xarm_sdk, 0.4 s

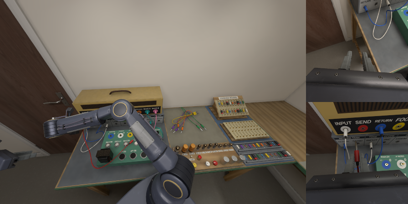R 641 32 203, 54 -35 -76, -54 -84 1, 13. L 649 311 174, 30 -52 -80, -86 -51 0, 28. Base. Head -40 41. Camera 39 -52 760, 58 -49 -66, -64 -77 0
right.set_servo_cartesian([641.4, 31.7, 203.5, 179.3, -40.4, -32.1])
right.set_gripper_position(97)
left.set_servo_cartesian([649.2, 311.0, 174.1, 179.8, -36.9, -59.4])
left.set_gripper_position(213)
base.move(0.0, 0.0, 0.0)
head.move(-40.0, 41.0)

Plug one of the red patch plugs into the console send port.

right.set_servo_cartesian([657.8, 21.0, 113.9, 180.0, -39.9, -34.6])
right.set_gripper_position(0)
left.set_servo_cartesian([649.2, 311.1, 174.0, 179.9, -36.8, -59.4])
base.move(0.1, 0.0, 0.0)
